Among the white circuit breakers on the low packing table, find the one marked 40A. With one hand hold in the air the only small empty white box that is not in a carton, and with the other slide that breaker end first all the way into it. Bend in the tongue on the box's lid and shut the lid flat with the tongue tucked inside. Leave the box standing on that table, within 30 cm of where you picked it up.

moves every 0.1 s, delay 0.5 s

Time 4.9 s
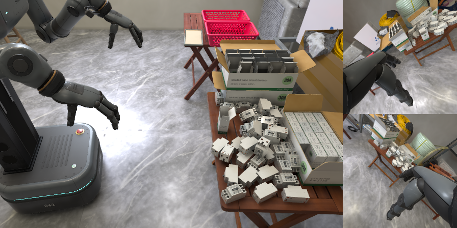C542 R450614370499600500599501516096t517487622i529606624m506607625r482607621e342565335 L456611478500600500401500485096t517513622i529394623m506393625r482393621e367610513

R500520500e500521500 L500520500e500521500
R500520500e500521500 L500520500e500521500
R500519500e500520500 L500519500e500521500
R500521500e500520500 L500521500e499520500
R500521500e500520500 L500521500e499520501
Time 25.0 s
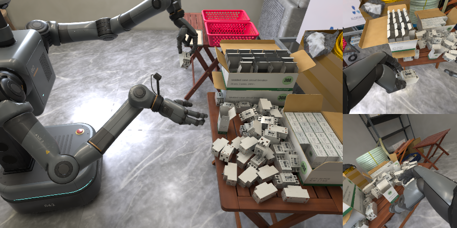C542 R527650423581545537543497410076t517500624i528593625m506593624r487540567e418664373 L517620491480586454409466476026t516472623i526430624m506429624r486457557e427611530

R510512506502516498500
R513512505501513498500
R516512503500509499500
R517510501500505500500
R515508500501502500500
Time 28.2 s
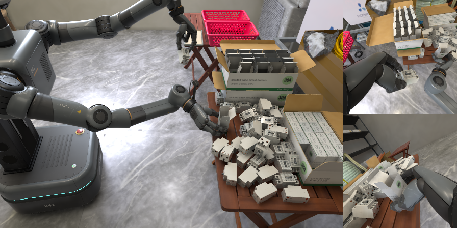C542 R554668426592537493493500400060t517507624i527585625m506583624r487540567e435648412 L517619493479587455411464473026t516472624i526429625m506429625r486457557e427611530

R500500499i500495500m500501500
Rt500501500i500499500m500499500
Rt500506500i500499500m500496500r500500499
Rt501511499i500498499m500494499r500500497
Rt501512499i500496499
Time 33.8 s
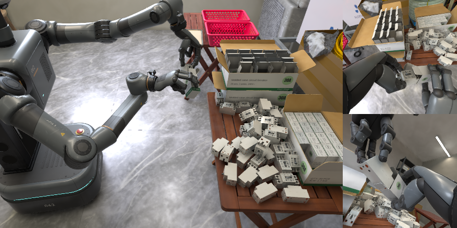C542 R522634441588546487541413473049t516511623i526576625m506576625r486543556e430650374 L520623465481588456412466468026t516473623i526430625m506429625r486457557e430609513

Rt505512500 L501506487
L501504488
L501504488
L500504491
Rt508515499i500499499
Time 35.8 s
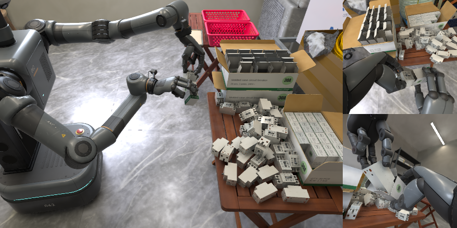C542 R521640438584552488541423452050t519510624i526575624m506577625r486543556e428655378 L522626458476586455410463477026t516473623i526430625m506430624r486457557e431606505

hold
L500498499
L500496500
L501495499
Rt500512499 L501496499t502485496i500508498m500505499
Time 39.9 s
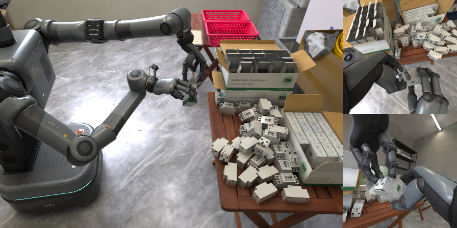C542 R520642438582556491541430441049t517510624i526575625m506577625r486543556e428657381 L522631451472588461410461478033t517476624i526427624m506426625r486457557e428599491

L500491514t500502500i500501500r500501504
L500490516r500502507
L499491513r500502506
L499495508r500501505
hold
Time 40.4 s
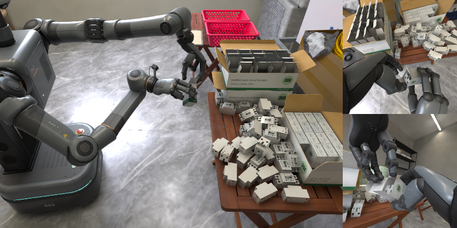C542 R520642438582556491541430441049t517510624i526575625m506577625r486543556e428657381 L522629452472588461410462478035t517478624i526426624m506427625r486457558e428599492

hold
Lr500500501
R499499500501500500500 L500499499500500499500t500497500i500502500m500503500
R497499498504500499500 L498494496500498496500t500491500i499507500m500508500e503511518
R495499495508500498500 L496489492500494492500t500489500i499511500m500511500e504518529
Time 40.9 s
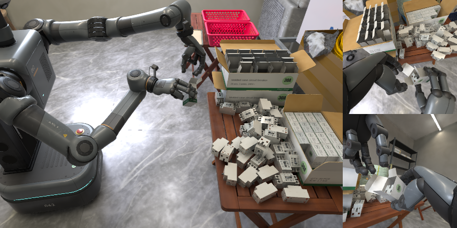C542 R520642438582556491541430441049t517510624i526575625m506577625r486543556e428657381 L522626458472588461410461478036t517479624i526427624m506427625r487459566e429600497

R492498493513499498500 L493486487500491489500t500497499i500501500m500501499
R490498491516499497500e490507491 L491484482500490486500t501491498i500503500m500504499r500500498
R490498491516499497500 L490484479500491484500t500498500i500503500m500503500r500501500
R490498491516499497500 L490485477500492483500t500497500i500503500m500503500r500501500
R490498492517499497500 L491487476500493484500t501493498i500505499m500505499r500500498
R490497493516500497500 L491489475501495485500t500501500i500500501m500500501r500500501
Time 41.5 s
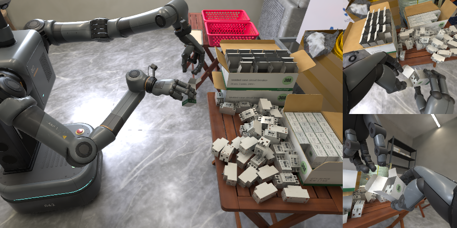C542 R519641437583555496540435436049t517510624i526575625m506577625r486543556e425659380 L522623456482590460409469472019t517471624i525435624m506435625r487459567e431606507

R492497494513500498500 L492492478501497487500t500495499i500503499m500503499r500499499
R494498496510500498500 L495495481501498490500t499504502i500500501m500499501r500500502
R496499498506500499500 L502498478500498494500
L508501473500499498500
L507511477
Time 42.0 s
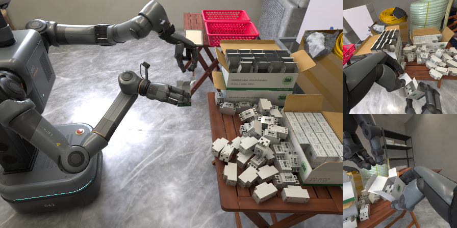C542 R513640433586549515539456419049t517510624i526575625m506577625r486543556e419664376 L518615444516590460409497458010t517465622i525438624m506439624r487460565e430613510

L504518484
L502516493
L500510497
L498505503
L497502506
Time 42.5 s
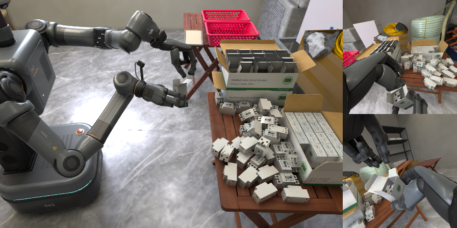C542 R511639431587545521538466414049t517510624i526575625m506577625r486543556e416666376 L519614431528588462411509455013t516468624i525438625m506438625r487460567e430613502

L497498509
L497496509
L497497509
L497499509e500501511
Re501497497 L497501508e500501511
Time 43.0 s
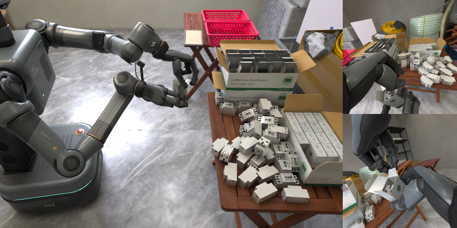C542 R511639431587545521538466414049t517510624i526575625m506577625r486543556e416666376 L519620429528588462411509455013t516468624i525438625m506438625r487460567e430616502

L496503509
L494508513
L493513516
L494514514
L495510510
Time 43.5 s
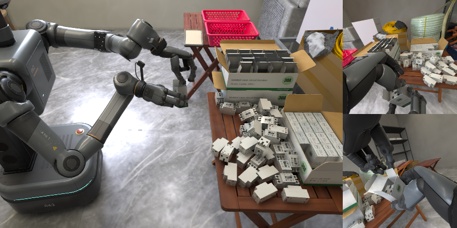C542 R511639431587545521538466414049t516510624i526575625m506577625r486543556e417666375 L517620433528588462411509455013t517468624i525438625m506438625r487460567e430617507

L496499510
L496489513
L494486516
L493489520
L492497522
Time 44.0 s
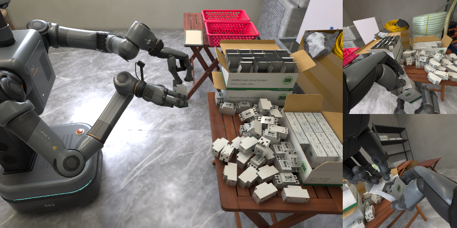C542 R511639431587545521538466414049t516510624i526575625m506577625r486543556e417666375 L514625440528588462411509455013t517468624i525438625m506438625r487460567e429623515

L492506521e494508521
L494512514
L496516507
L499515499
L501512493
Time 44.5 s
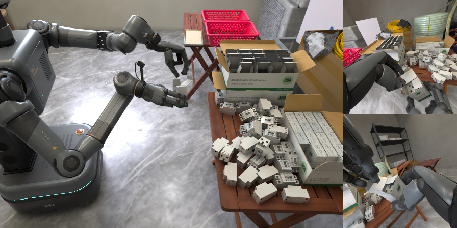C542 R511639431587545521538466414049t516510624i526575625m506577625r486543556e417666375 L511621449528588462411509455013t517468624i525438625m506438625r487460567e428624522

L503507487
L506501484
L507495483
L506494483
L506496485
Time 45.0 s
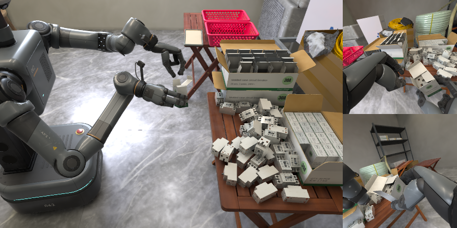C542 R511639431587545521538466414049t516510624i526575625m506577625r486543556e417666375 L509627453528588462411509455013t517468624i525438625m506438625r487460567e426628526

L505498487
L503500490
L502498496
L501485507499502503500
L500472516497504505500e502485508
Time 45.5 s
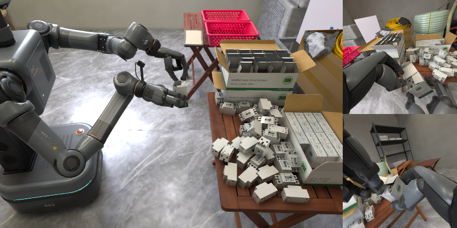C542 R511639431587545521538466414049t516510624i526575625m506577625r486543556e417666375 L512627444528588462411509455013t516468624i525438625m506438625r487460567e428625518

L499477513498503504500e501487507
Le500495503
hold
Rt502512499i500497499m500491497
L502499501499500500500
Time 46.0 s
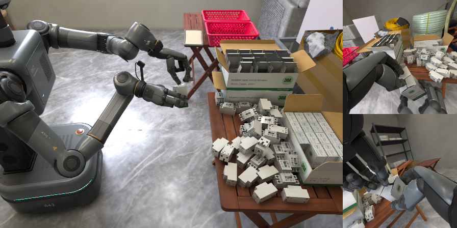C542 R511639431587545521538466414049t516510624i526575625m506577625r486543556e417666375 L513623443525588460410506457013t516468624i525438625m506438625r487460567e429621517

L512499506498502503500
L525500512496504506500
L533506512496505507500
L535514507497505506500
Rt499513499i501497500m500492498 L525521499498503503500
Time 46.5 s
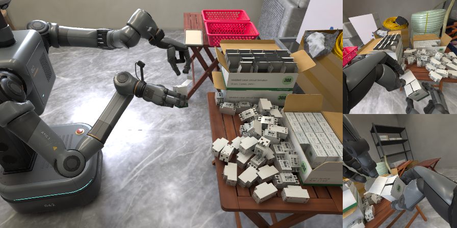C542 R511639431587545521538466414049t517510624i526575624m506577625r486543556e417666375 L513619446522589459409503458013t516468624i525438625m506438625r487460567e429620518

L512523492
L501516491
L494505494500499500500
L490497498
L489493500
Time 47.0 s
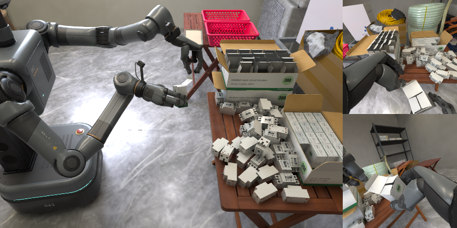C542 R511639431587545521538466414049t518510623i526575624m506576624r486543556e417666375 L527622450509588453407491465013t516468624i525438625m506438625r487460567e430615511

L488492500
L487493499e499500510
L485495496
L484497494
L484499493
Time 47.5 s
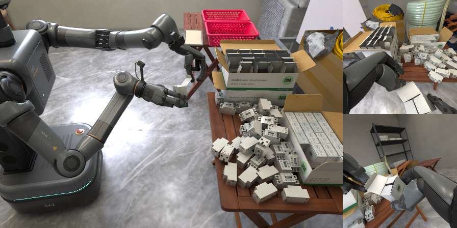C542 R511639431587545521538466414049t517510623i526575624m506577624r486543556e417666375 L526627447509587452407491465013t516468624i525438625m506438625r487460567e430618511

L485500494
L484498495501499498500
L483495495502497495500
L483495495504495492500
L484497494505494490500
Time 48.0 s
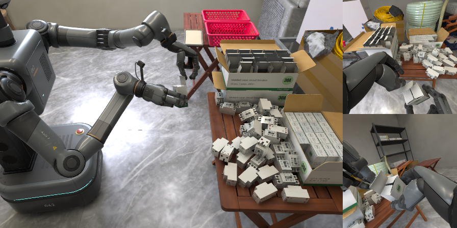C542 R511639431587545521538466414049t517510623i526575624m506577624r486543556e417666375 L518624445509587452407491465013t516468624i525438625m506438625r487460567e429620515

L486501494505494489500
L488504494505493488500
L491504494505492487500
L493503494505493488500
L497503496504495491500
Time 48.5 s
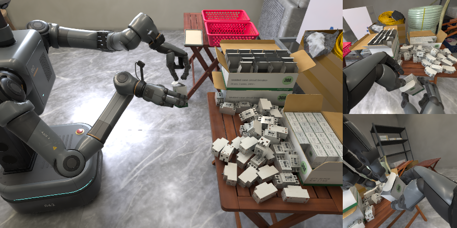C542 R511639431587545521538466414049t517510623i526575624m506577624r486543556e417666375 L510623442520588457409501460013t516468624i525438625m506438625r487460567e429623518

L500503498503497495500
L504503500501499499500
L507502501499502503500e501496501
L508502502498503505500
L508502502497503506500
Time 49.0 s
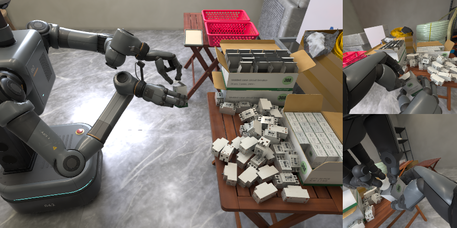C542 R511639431587545521538466414049t517510623i526575624m506577624r486543556e417666375 L505624439544584469417525450013t516468624i525438625m506438625r487460567e428626517

L506503501496505509500
L504503501494508513500
L503502501494509514500
L502501500494508513500t501500499
L499500498495507512500
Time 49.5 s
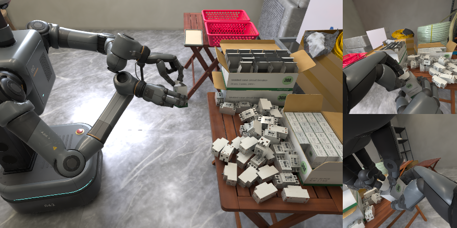C542 R511639431587545521538466414049t517510623i526575624m506577624r486543556e417666375 L508626440542585468416523450014t516468624i525438625m506438625r487460567e428625517

L496499498495507511500m500501500
Rt503512500i501497500 L493498498495507510500
L492497498496506509500
L494498499498503506500t500498500
hold
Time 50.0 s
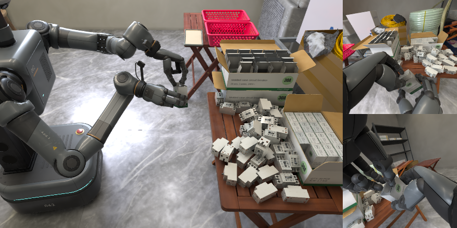C542 R511639431587545521538466414049t515510623i526575625m506577624r486543556e417666375 L509627439517588455408498461015t517469624i525438625m506437625r487460567e429624516

Lt500500501
hold
hold
L500500500
Rt500512499i501495499 L499495503
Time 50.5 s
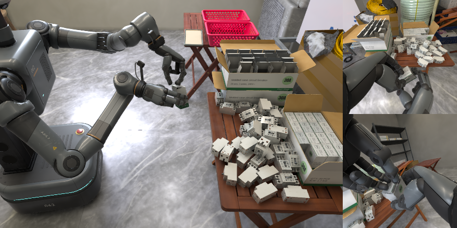C542 R511639431587545521538466414049t517510624i526576625m506576624r486543556e417666375 L506626438499586449406482471013t517468623i525438625m506438625r487460567e429623516

L497487509e500493508
L495480520
R500500500 L493478532
R506503499502501501500 L493479540
R515506498504504502500 L493479544
R525510497507506502500 L493481542
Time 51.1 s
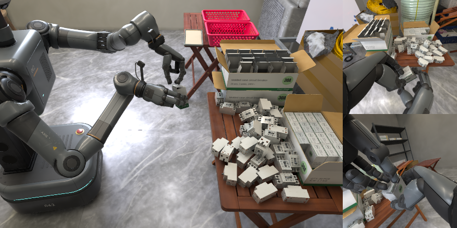C542 R511639431587545521538466414049t517510624i526575625m506576624r486543556e417666375 L505623440499586449406482470014t517468624i525438625m506438625r487460567e429622517

R533513496510508503500 L494483537
R536515495511510504500t500512499i501496500e516493523 L496488525
R537515495511510504500 L498495511
R538515495511510504500
R538516495511510504500 L500500499
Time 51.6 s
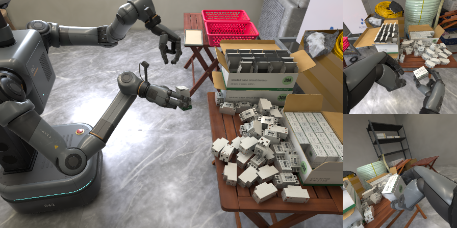C542 R518642430587546519535472410049t517510624i526575625m506576624r486543556e419666379 L502612461500586449406482470014t517468624i525438625m506438625r487460567e426621530

R537515495511510504500
R538515495511510504500
R533516496510508503500
R525517497508506502500
R515518498505504502500
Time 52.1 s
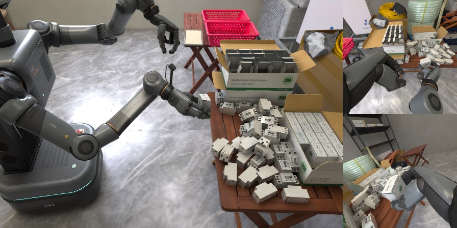C542 R538650428586549513518493402049t517510624i526575625m506576624r486543556e428660393 L501609468499586449406482470014t517468624i525438625m506438625r487460567e425620533

R506519499502502501500
R501518499
R500514500
R500510500
R500507500
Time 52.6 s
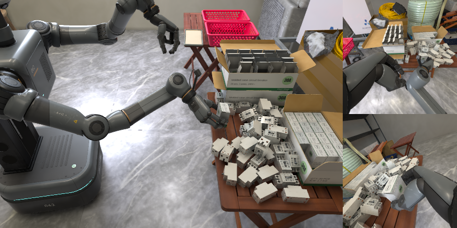C542 R554660425585552509504510401049t517510624i526575625m506576624r486543556e435651406 L501609468499586449406482470014t517468624i525438625m506438625r487460567e425620533

R500504500
hold
hold
Rt500506500i500498500m500496499 L495500507
Rt500501500i500501500m500499500 L489500514
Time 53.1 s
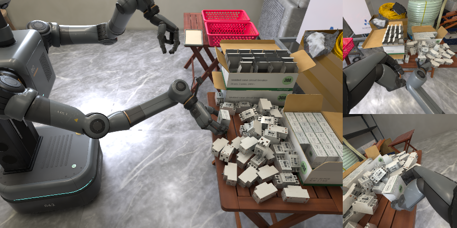C542 R554667425585552508504510401049t517510624i526575625m506576624r486543556e434652407 L501609468499586449406482470014t517468624i525438625m506438625r487460567e425620533

Rt500499500m500501500 L483500520
R500500500500500501500t500499500i500502500m500502500 L480500524e488508522
R500491500499498503500t500498500i500502500m500502500e503496495 L478500526
R500481500498496505500t500498500i500503500m500503500 L478500525
R501473499497494508500t500493500i501512500m500510500r500499504 L482499521e486504521
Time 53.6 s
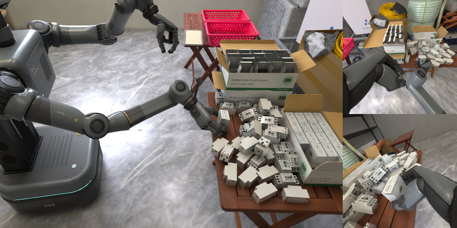C542 R554667425585552508504510401050t517509624i526576625m506576624r486543556e434652407 L498609470499586449406482470014t517468624i525438625m506438625r487460567e424622536

R501470499496492510500i501512500m500511500r500499505 L486499516e486496522
R501470500495491512500t500497500r500499505 L492500509e491496514
R501472501494490513500t500501500r500499505 Le497498505
R500479507495491512500r500499505
R497487515496492511500r500499504
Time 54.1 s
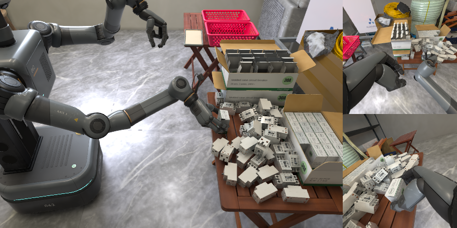C542 R554661425580559511509507401059t517506624i527581625m506581624r486543557e436649405 L487609483500586449406482470014t517468624i525438625m506438625r487460567e417626547

R494494522496493509500r500499503
R494497523496494508500
R495502519497495507500
R497505513498497505500
R499506506499498502500
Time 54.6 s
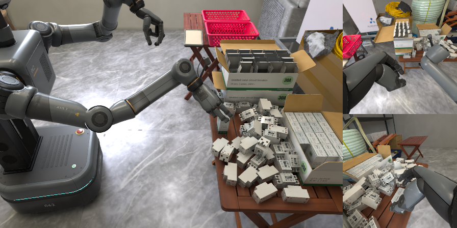C542 R553649428563576517524502403070t517503624i527590625m506590624r487541565e440641407 L485609485499586449406482470014t517468624i525438625m506438625r487460567e415624551

R500506502
R500506500
R500505500
hold
R500504499
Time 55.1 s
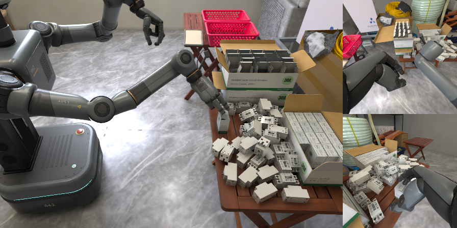C542 R551650437553583517531500405070t517504624i527590625m506590624r487540567e441637412 L485609485499586449406482470014t517468624i525438625m506438625r487460567e415624551

hold
hold
R500497499m500500501 Lt500504500i500496500m500495500
R499490499 Lt500510500i501490500m500490500
R494483497 Lt500515500i501485500m500485500
R486479494 Lt500518500i502483500m500483500
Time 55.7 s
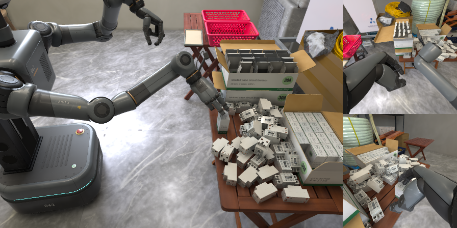C542 R551651437553583517532499405070t517504624i527590625m506590624r487540567e441638412 L485609485499586449406482470014t517468624i525438625m506438625r487460567e415624551

R477479488 Lt500519500i502482500m500482500
R470481484 Lt500515500i501486500m500486500
R469484485e494516480 Lt500509499i501492499
R474486488
R485492493
R495498497
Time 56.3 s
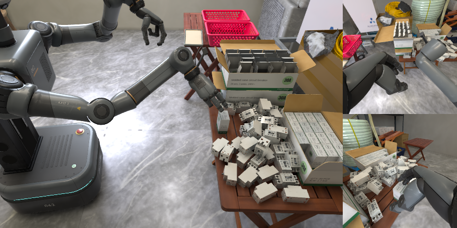C542 R546644435553583518532500405070t517504624i527590625m506590625r487540567e440641408 L485609485499586449406481470047t517485624i526421625m506421625r487460567e415624551

hold
hold
hold
hold
hold
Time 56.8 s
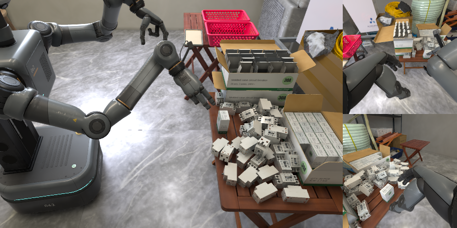C542 R534637429553583518532500405070t517504624i527590625m506590625r487540567e438646401 L485609485499586449406482470069t517496623i527411624m506410625r487460567e415624551

hold
hold
hold
hold
hold
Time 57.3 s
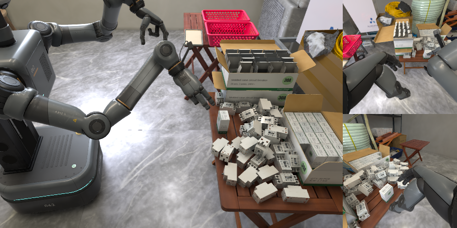C542 R534637429553583518532500405070t517504624i527590625m506590625r487540567e438646401 L485609485499586449406482470069t517496623i527410624m506410625r487460567e415624551

hold
hold
hold
hold
hold
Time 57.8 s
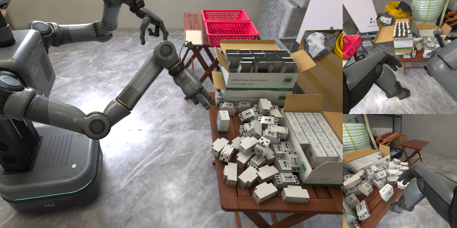C542 R534637429553583518532500405070t517504624i527590625m506590625r487540567e438646401 L485609485499586449406482470069t517496623i527410624m506410625r487460567e415624551

done
